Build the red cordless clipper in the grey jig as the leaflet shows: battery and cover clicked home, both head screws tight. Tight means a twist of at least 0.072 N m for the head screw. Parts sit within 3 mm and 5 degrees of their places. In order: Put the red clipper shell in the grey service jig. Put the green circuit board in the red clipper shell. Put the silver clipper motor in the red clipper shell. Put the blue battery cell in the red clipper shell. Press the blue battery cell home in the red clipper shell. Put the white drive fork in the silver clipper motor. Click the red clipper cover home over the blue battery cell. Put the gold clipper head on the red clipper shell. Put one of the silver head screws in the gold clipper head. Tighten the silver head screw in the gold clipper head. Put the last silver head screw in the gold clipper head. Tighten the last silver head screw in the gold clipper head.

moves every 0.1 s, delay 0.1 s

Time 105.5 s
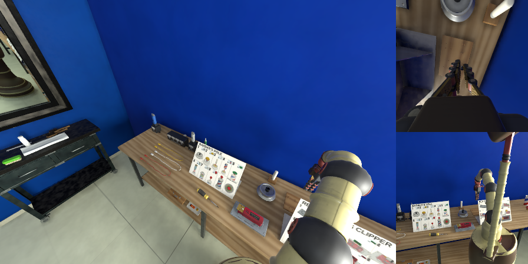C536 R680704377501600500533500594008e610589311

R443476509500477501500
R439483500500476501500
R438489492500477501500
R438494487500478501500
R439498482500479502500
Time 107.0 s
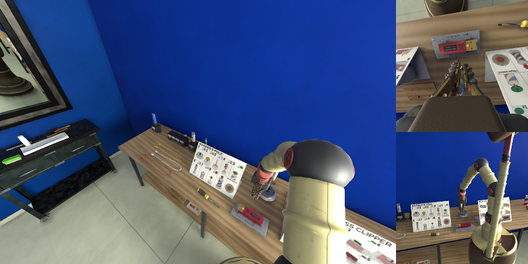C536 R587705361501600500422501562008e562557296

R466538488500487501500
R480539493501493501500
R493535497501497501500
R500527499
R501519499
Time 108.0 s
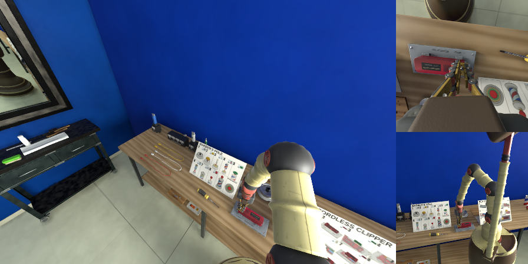C536 R572731356500600500411500545008e560569309

hold
R501499499
R501499499
hold
R500499499
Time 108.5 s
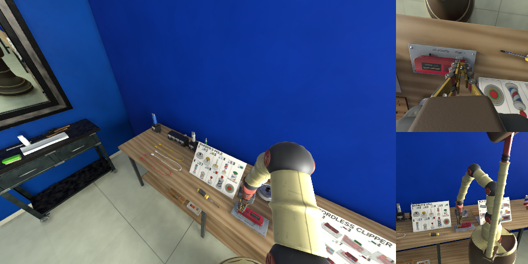C536 R572732356500600500411500545008e560570309

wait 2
R500500499
R499501499
R499503499
R500503499
R500502498
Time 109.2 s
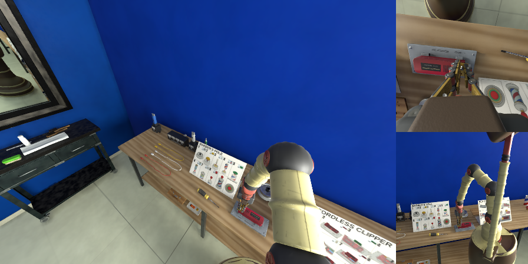C536 R572733356500600500411500545008e561571310

hold
hold
hold
hold
R500500499
R500501499
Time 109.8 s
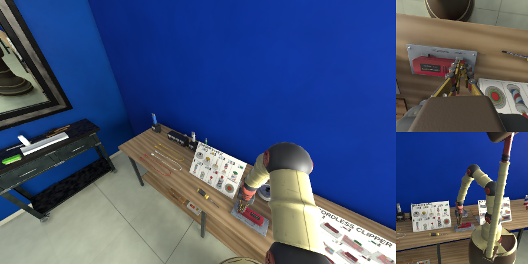C536 R572734356500600500411500545008e561571310

R500503499
R500504499
hold
hold
R500498499
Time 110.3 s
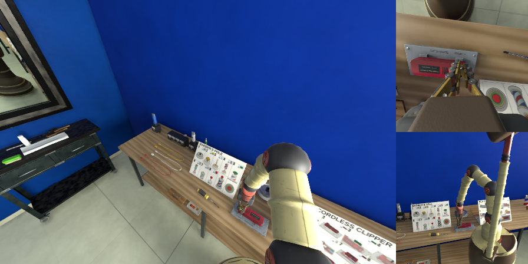C536 R572736356500600500411500545008e561573311

hold
hold
R500500499
R500501499
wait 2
R499500500500525500500
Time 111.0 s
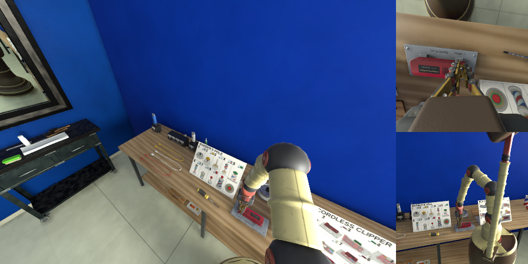C536 R572736356500600500411500545008e561573312

R498500501500550499500
R498500502500559499500
R499500502500559500500
R500500503500559500500
R500500503500559499500
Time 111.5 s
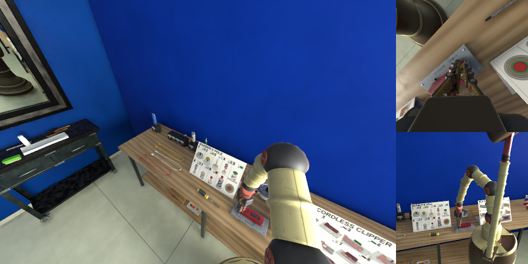C536 R572736357500600500482500598008e561573312

R501500503501560499500
R502500503501560500500
R503500503501559500500
R503500502500559499500
R504500502500559499500
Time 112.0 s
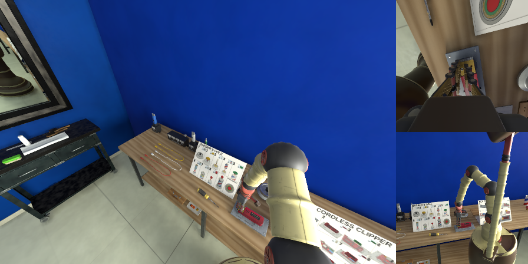C536 R572736359500600499587500550008e561574314

R504500501501559499500
R504500500501560499500
R504500500501560499500
R504500499501559499500
R504500498500559499500
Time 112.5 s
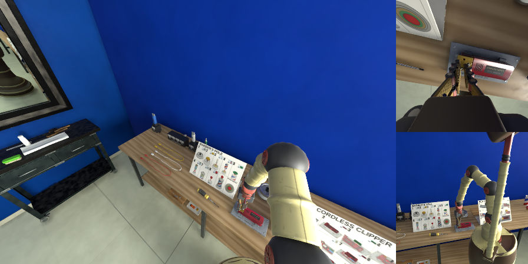C536 R574736359500600500589500454008e562574314

R504500498500560499500
R503500497500560499500
R502500497501559499500
R502500496500559499500
R501500496500559499500
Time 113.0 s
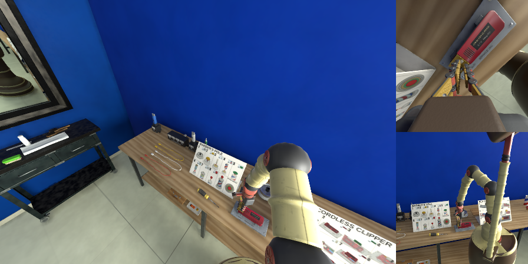C536 R575736358499600500487500401008e563573313

R500500496500559499500
R499500497500560499500
R499500497500560499500
R498500498500559499500
R498500498500555499500
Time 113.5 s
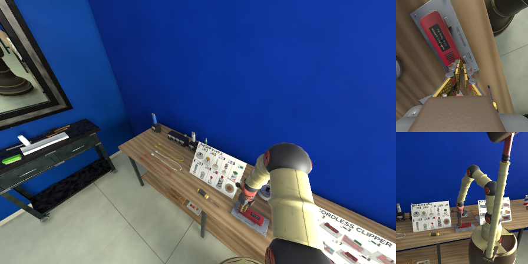C536 R574736356500600500409500458008e562573312

R499500499500535500500
R500500499500513500500
hold
hold
R501500499500500500510
R501500499500500500506
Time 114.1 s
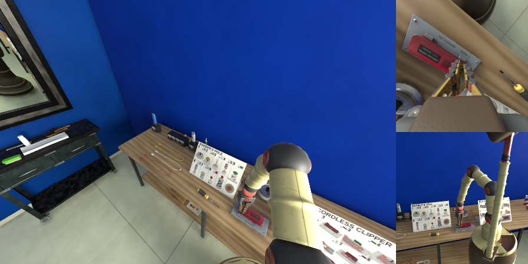C536 R573736356500600500400500499008e562573312

hold
hold
hold
hold
hold
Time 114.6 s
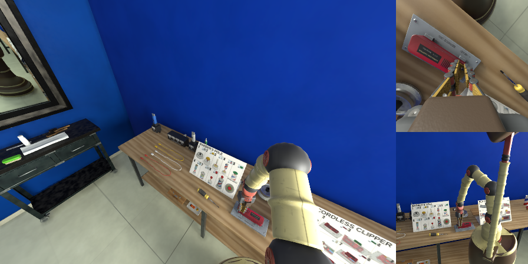C536 R573736356500600500400500499014e562573312

hold
R501498499500475500500
R503497499500451500500
R503498500500442500500
R502498501500441500500
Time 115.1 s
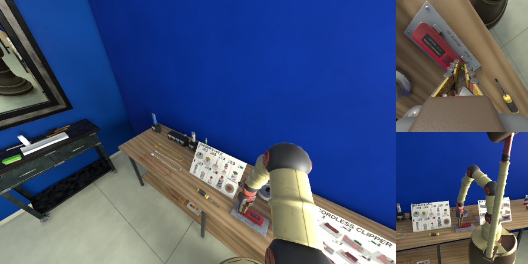C536 R574736356500600500412500453014e562573312

R502498502500441501500
R502498502500441501500
R501499502500442500500
R500499503500442500500
R499498503500441500500
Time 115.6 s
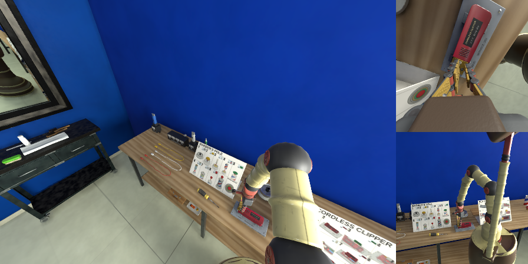C536 R575736357500600500492500400014e562573312

R498498502500441501500
R497499501500441501500
R497499501500441500500
R497498500501442500500
R496498500500442501500
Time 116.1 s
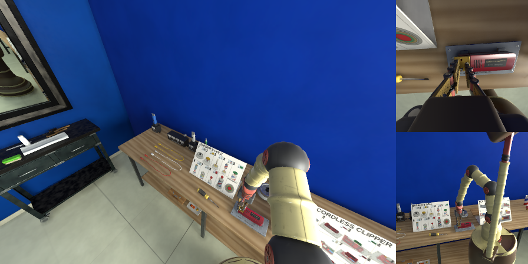C536 R574736359500600500591500459014e562573313

R496498499500441501500
R497499499500441500500
R497499497500441500500
R497498497500441501500
R498498497500442501500
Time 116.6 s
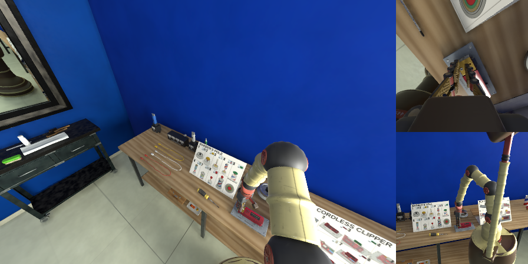C536 R572736359500600500584500555014e561573313

R498498496501442500500
R499499496501441500500
R500499496500441500500
R500499495500442500500
R501498496500442501500
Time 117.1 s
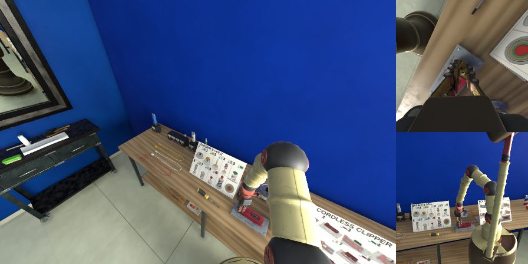C536 R572736357500600500477500597014e561573313

R502498496500441501500
R502499497500445500500
R500499497500466500500
R499499499500488500486
R500499499
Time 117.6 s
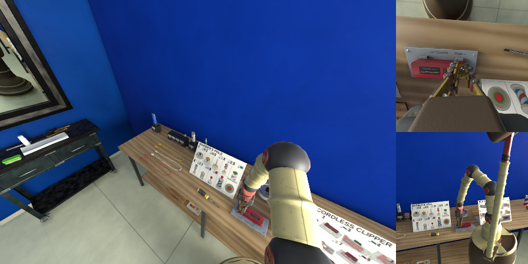C536 R572736356500600500412500547014e561572312

R500499499
hold
hold
hold
hold
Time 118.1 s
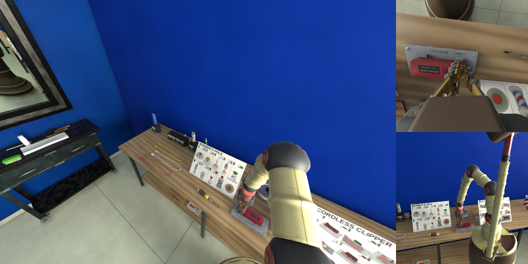C536 R572736356500600500411500546009e561573312

hold
hold
hold
R500499500500525500500
R499499501500550499500
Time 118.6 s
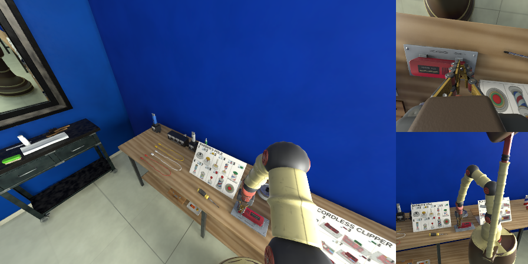C536 R572736356500600500413500550008e562573312

R499499501500558499500
R499499502500559500500
R500499502500559500500
R500499502500559499500
R501499502500559499500
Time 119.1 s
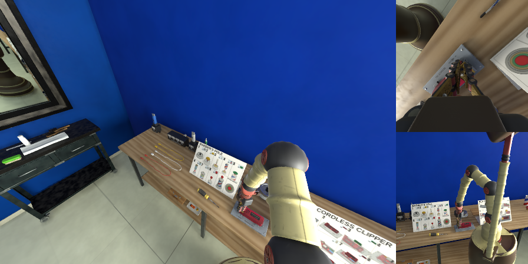C536 R572736358500600500505500600008e561573313

R502499502500559499500
R503499502500559500500
R503499502501559499500
R504499501501559499500
R504499501500558499500
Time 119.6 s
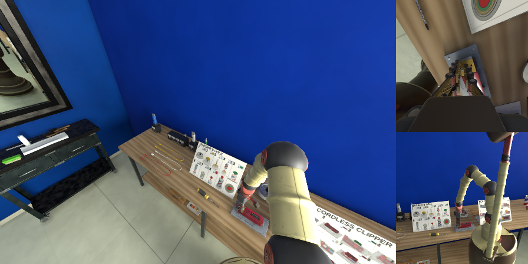C536 R572737359500600500592500539008e562573314

R504499500500558499500
R504499499500559499500
R504499499501559499500
R504499498501558499500
R503500497500559499500
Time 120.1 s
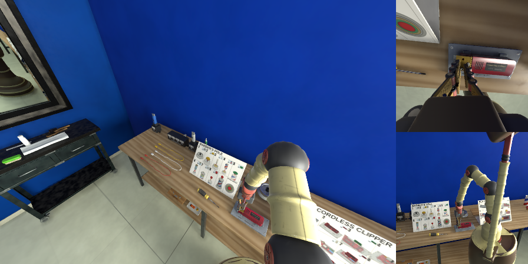C536 R574736359500600500576500435008e563573314

R503499497500559499500
R502499496500559500500
R502499496500559499500
R501499496500559499500
R500500496500559499500
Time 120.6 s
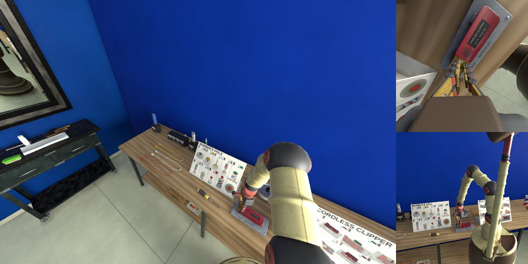C536 R575736357500600500486500401008e563573313

R499499496500559500500
R499499497500558500500
R498500497500559500500
R498500497500555500500
R499499498500535500500
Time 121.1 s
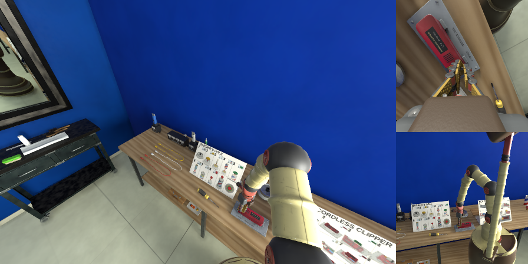C536 R574736356500600500405500468008e562573313

hold
hold
hold
R501499499500500500510
R501499499500500500506
hold
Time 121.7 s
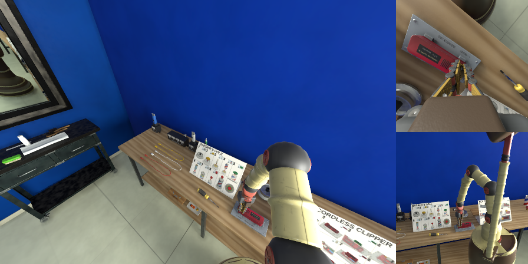C536 R573736356500600500400500499008e562573312

hold
hold
hold
hold
hold
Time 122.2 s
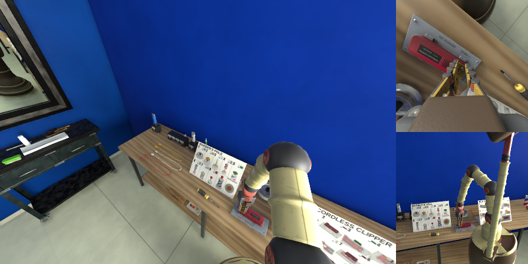C536 R573736356500600500400500499017e562573313

hold
hold
R501498499500475500500
R503497500500450500500
R503498501500442500500
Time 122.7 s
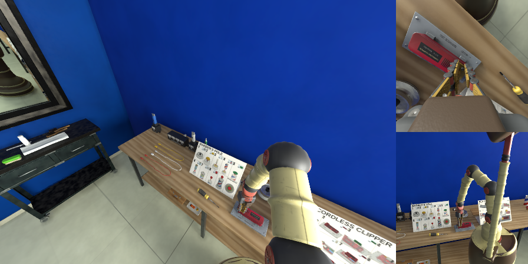C536 R573736356500600500401500484014e562573312

R502498501500441500500
R502498501500441501500
R501498501500441501500
R501499501500441500500
R500499502500441500500
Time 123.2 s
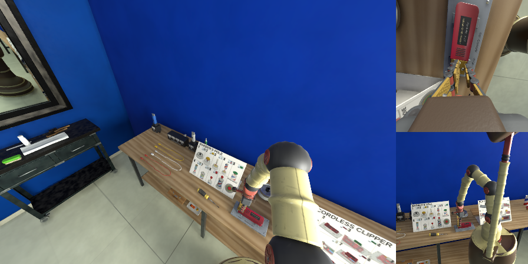C536 R575736357500600500481500402014e563573313

R499498503500442501500
R498498503500442501500
R498498502501441500500
R497498501501441500500
R497498500500442500500
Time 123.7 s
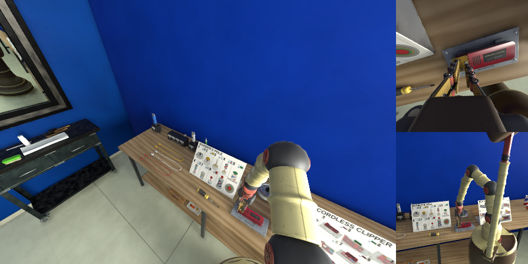C536 R574736359500600500573500431014e562573313

R497499500500442500500
R496499500500441501500
R496498499500441501500
R497498498500441500500
R497499497500441500500
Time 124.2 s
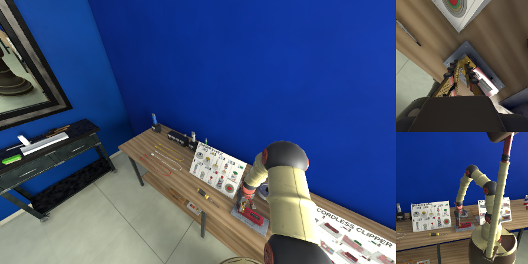C536 R573736359500600500594500535014e561573314

R497499496500442500500
R498498496500442500500
R499498496500441501500
R500498495500441501500
R501499495500441501500
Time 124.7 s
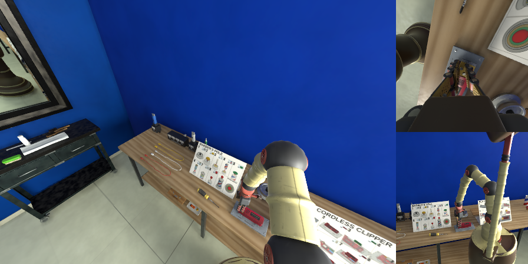C536 R572736358500600500499500600014e561572313

R501499496501441500500
R501499497501442500500
R502498497500446500500
R501499498500466500500
R500500499500488500486
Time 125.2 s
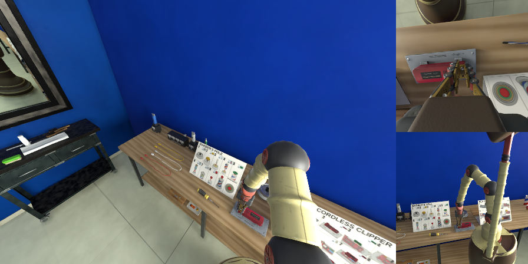C536 R572736356500600500417500555014e561572313

hold
hold
hold
hold
hold
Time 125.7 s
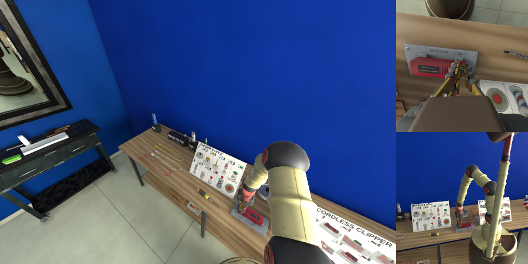C536 R572736356500600500411500546009e561572313

hold
hold
hold
hold
R499499499500525500500
R498499500500549500500
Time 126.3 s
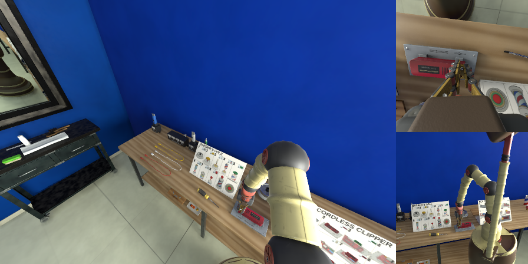C536 R572736356500600500413500550008e561572313

R498499501500558500500
R499499502500559500500
R499499502500559500500
R500499503500558499500
R501499503500558499500
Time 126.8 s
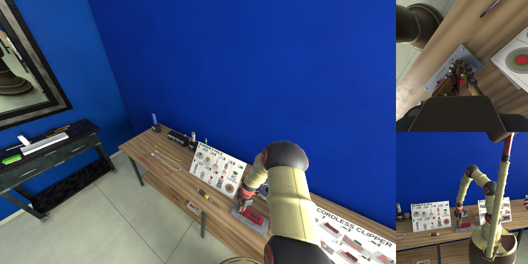C536 R572737357500600500494500600008e561573314

R501499503500559500500
R502499502501559500500
R503499502501559499500
R504499502500559499500
R504499501500559499500
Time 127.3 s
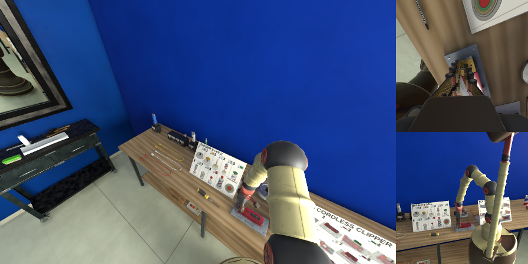C536 R572737359500600500587500549008e561573315

R504499500501559499500
R504499500501558499500
R505499499501558499500
R504499499501559499500
R503500497500559499500
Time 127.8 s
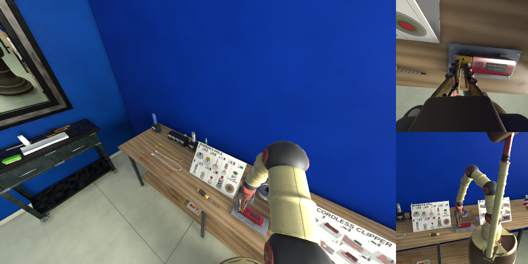C536 R574736359500600500583500444008e563573314

R503500497500559500500
R503499496500559500500
R502499496500559499500
R501499496500559498500
R500500495500559499500
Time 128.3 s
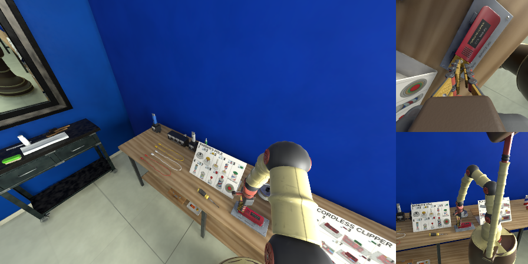C536 R575736358500600500486500401008e563573313

R500500496500558500500
R499500496500558500500
R499500497500559500500
R498500497500556500500
R500499498500535500500
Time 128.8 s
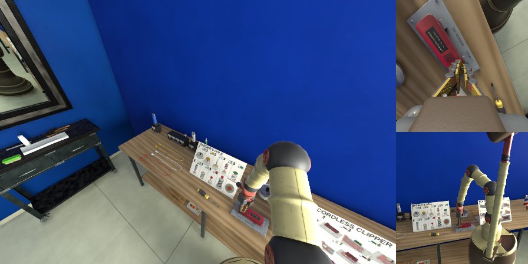C536 R574736356500600500402500478008e562572313

R501499498500512500500
hold
hold
R501499498500500500510
R501499498500500500506
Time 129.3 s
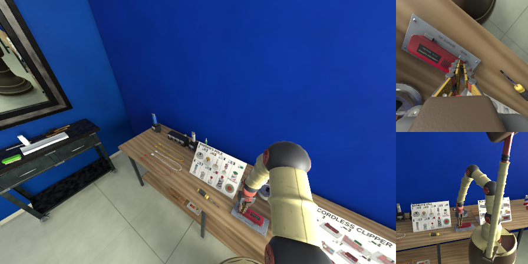C536 R573736356500600500400500499008e562572313

hold
hold
hold
hold
hold
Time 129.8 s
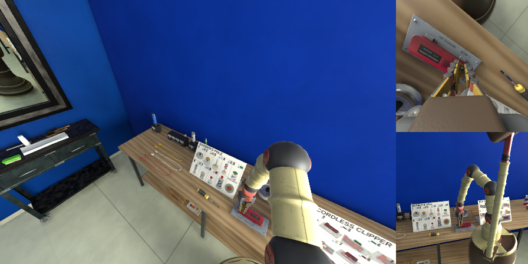C536 R573736356500600500400500499014e562572313

hold
R501498500500475500500
R503497500500451500500
R503498500500443500500
R503498501500442500500
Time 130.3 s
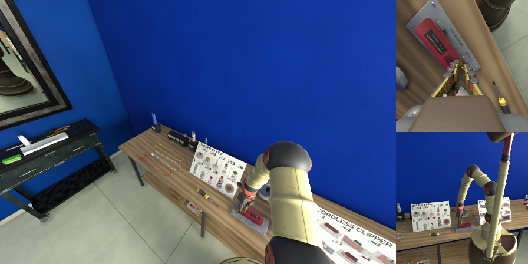C536 R574736356500600500417500444014e562572313

R502498502500442501500
R501498502500442501500
R501498502500442500500
R500498502500442500500
R499499502500442501500
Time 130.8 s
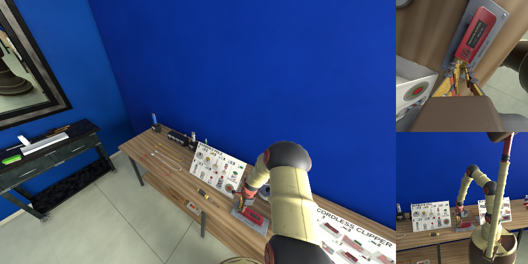C536 R575736358500600500512500401014e563573313

R498499502500442501500
R498499501500442500500
R497498501501442500500
R497498500500442501500
R497498500500442501500
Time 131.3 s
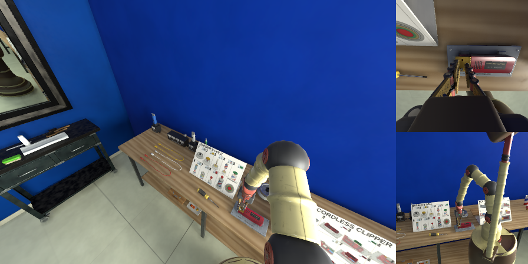C536 R574736359500600500594500466014e562573314

R496499500500442500500
R496499499500442500500
R496499497500442500500
R497498497500442501500
R497498496500442501500
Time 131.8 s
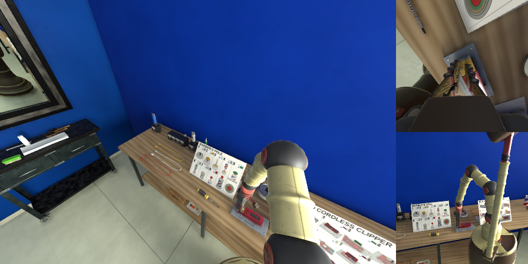C536 R572736359500600500580500560014e561573314

R498499496500442500500
R499500496501442500500
R499501496500446501500
R500501497500466500500
R500500499500488500486
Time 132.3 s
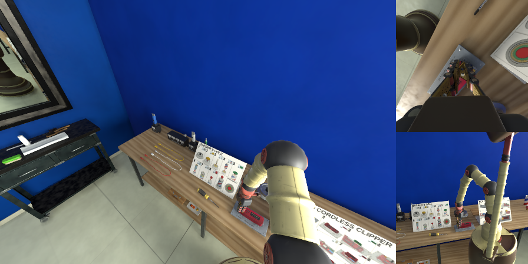C536 R572737357500600500489500599014e561573314

hold
hold
hold
hold
hold
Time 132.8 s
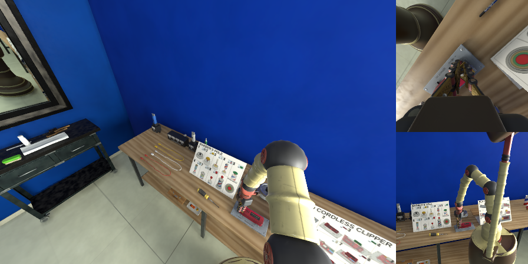C536 R572737357500600500485500599008e561573314

hold
hold
hold
hold
R500499500501525500500
R500500502501549500500
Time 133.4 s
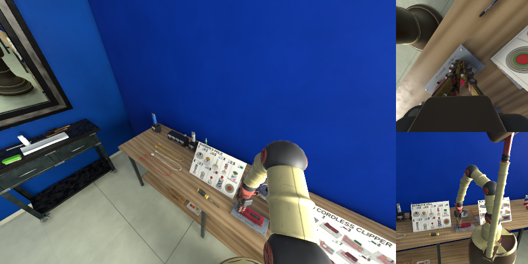C536 R572737357500600500490500599008e561573314

R501500502500558499500
R502500503500558499500
R502500502500558500500
R503500502501559500500
R504500502501559499500
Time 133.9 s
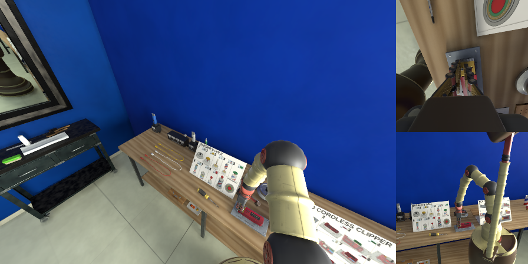C536 R572737359500600500577500564008e562573315

R504500501500554499500
R503500501500534500500
R502500501501512500500
hold
hold
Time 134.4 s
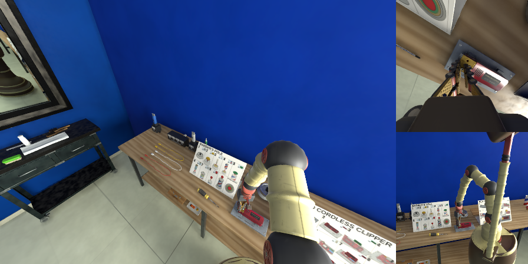C536 R573737359500600500600500494008e562574316

R501500501501500499510
R501500501501500499506
R501500501500499500500
hold
hold
